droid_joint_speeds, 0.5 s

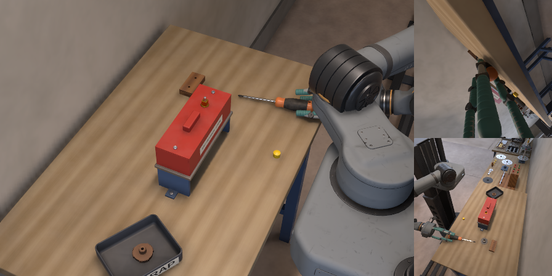R joints 49 70 88 89 25 92 -115, 287 -374 30, 96 14 -26, -25 -4 -97, 48. Torso joints 803. Base. Camera 70 694 1059, 28 -61 -74, -91 -42 0

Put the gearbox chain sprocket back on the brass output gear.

[0.09, 0.02, -0.10, 0.02, -0.14, 0.03, 0.04, 0.62, 0.000, 0.000, 0.000, 0.000]
